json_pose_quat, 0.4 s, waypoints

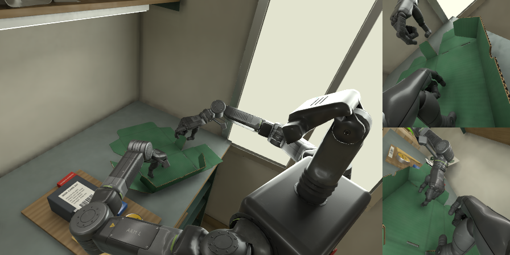R 575 -105 941, 13 37 -92, 14 91 38, 30, tips 16 16 107, 16 77 107, 6 44 74, -10 40 66, -22 39 60. L 522 52 864, 1 -1 -100, -41 91 -2, 41, tips 13 -10 120, 15 -88 122, 6 -44 75, -10 -40 66, -21 -39 60. Base. Camera -60 448 1621, 59 -56 -58, -60 -79 14
{"right": {"position": [0.575, -0.105, 0.941], "rotation": [0.052, 0.084, 0.976, 0.193], "gripper": 0.030, "thumb": [0.016, 0.016, 0.107], "index": [0.016, 0.077, 0.107], "middle": [0.006, 0.044, 0.074], "ring": [-0.010, 0.040, 0.066], "little": [-0.022, 0.039, 0.060]}, "left": {"position": [0.522, 0.052, 0.864], "rotation": [0.006, -0.209, 0.978, -0.008], "gripper": 0.041, "thumb": [0.013, -0.010, 0.120], "index": [0.015, -0.088, 0.122], "middle": [0.006, -0.044, 0.075], "ring": [-0.010, -0.040, 0.066], "little": [-0.021, -0.039, 0.060]}, "base": [0.000, 0.000, 0.000]}

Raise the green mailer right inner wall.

{"right": {"position": [0.536, -0.188, 0.921], "rotation": [0.031, 0.121, 0.985, 0.120], "gripper": 0.028, "thumb": [0.016, 0.016, 0.106], "middle": [0.007, 0.044, 0.073], "ring": [-0.010, 0.041, 0.066], "little": [-0.021, 0.038, 0.060]}, "left": {"position": [0.519, 0.054, 0.848], "rotation": [0.001, -0.208, 0.978, -0.001], "gripper": 0.042, "thumb": [0.013, -0.009, 0.120], "index": [0.015, -0.089, 0.123], "middle": [0.006, -0.044, 0.074]}, "base": [0.000, 0.000, 0.001]}
